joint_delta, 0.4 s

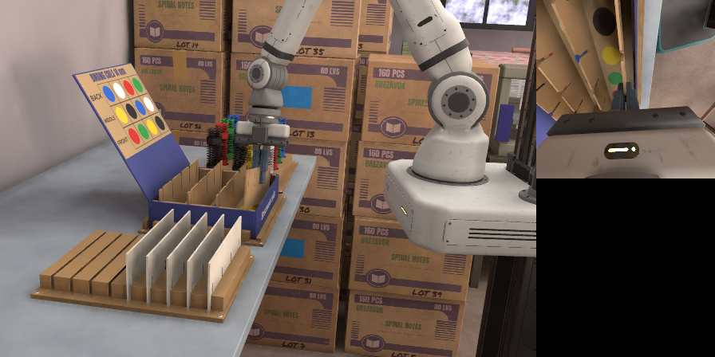R joints 15 26 130 27 27 62, 452 -56 87, 4 20 -98, -98 18 0, 2. Torso joints 544. Base. Camera 458 1178 447, -2 -96 -28, -100 1 4

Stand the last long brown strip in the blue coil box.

R487477500470517538498 B500500500
